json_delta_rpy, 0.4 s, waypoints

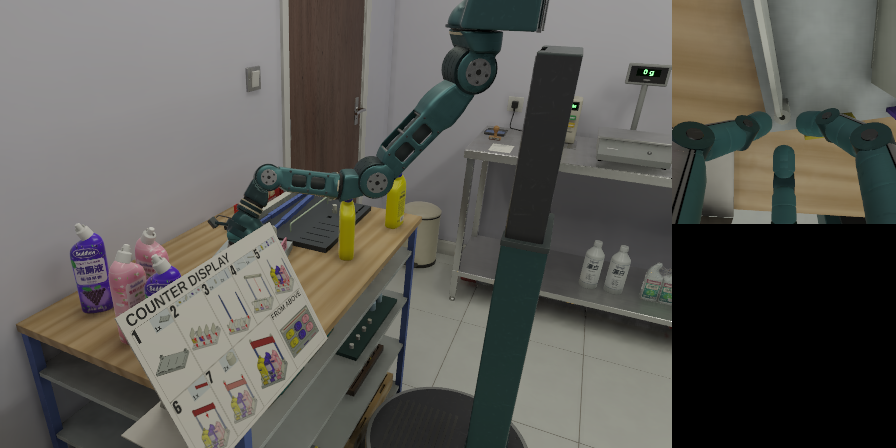R 507 334 85, -2 -2 -100, -42 -91 2, 24, tips 0 -20 152, 17 10 152, -18 10 153. Base. Camera -140 1268 718, 37 -84 -41, -91 -41 2

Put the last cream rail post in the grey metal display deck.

{"arm": {"position": {"x": 3.9, "y": -34.5, "z": 39.1}, "rotation": {"roll": -7.5, "pitch": -3.7, "yaw": 13.4}, "thumb": {"thumb_x": 0.0, "thumb_y": -0.1, "thumb_z": 0.0}, "index": {"index_x": 0.0, "index_y": -0.2, "index_z": 0.0}, "middle": {"middle_x": -0.5, "middle_y": 0.4, "middle_z": 0.2}}, "base": {"forward": -0.1, "left": 0.0, "turn_left": 0.0}}
